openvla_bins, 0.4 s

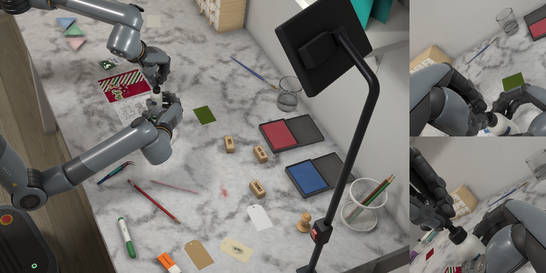R -138 -109 1810, -50 -47 73, 86 -35 36, 30, tips 19 21 123, 25 68 125, 6 68 124, -14 64 120. L -138 -160 1754, -8 64 76, -70 50 -50, 2, tips 17 -37 123, 24 -57 124, 6 -54 126, -13 -50 121. Camera 2213, 5 -67 -74

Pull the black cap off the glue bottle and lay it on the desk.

128 128 128 128 128 128 41 127 128 128 128 128 128 128 128 128 128 129 128 129 118 116 128 128 128 0 127 130 129 128 126 129 128 127 128 128 129 128
